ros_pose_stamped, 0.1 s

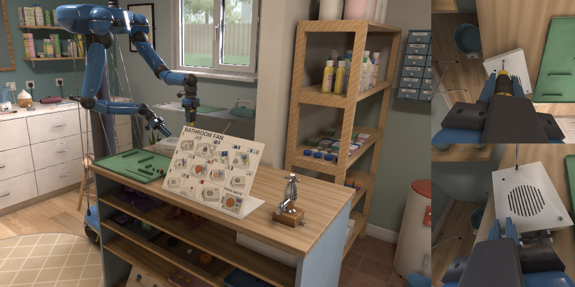R 405 -93 74, 76 -4 -65, -5 -100 0, 14. L 579 -165 200, 1 0 -100, -54 -84 0, 33. Base. Camera 1185 -1917 639, -24 92 -30, 97 26 2
right_pose: {position: {x: 0.4049, y: -0.0932, z: 0.0743}, orientation: {x: 0.909, y: -0.024, z: 0.416, w: 0.009}}
right_gripper: {position: 0.0144}
left_pose: {position: {x: 0.5793, y: -0.1653, z: 0.2004}, orientation: {x: -0.959, y: 0.284, z: -0.004, w: 0.000}}
left_gripper: {position: 0.0327}
base: {forward: 0.0000, left: 0.0000, turn_left: 0.000}

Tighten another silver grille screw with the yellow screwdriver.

right_pose: {position: {x: 0.4049, y: -0.0944, z: 0.0710}, orientation: {x: 0.910, y: -0.024, z: 0.413, w: 0.010}}
left_pose: {position: {x: 0.5800, y: -0.1652, z: 0.1971}, orientation: {x: -0.862, y: 0.507, z: -0.003, w: 0.000}}
left_gripper: {position: 0.0000}
base: {forward: 0.0000, left: -0.0002, turn_left: 0.000}
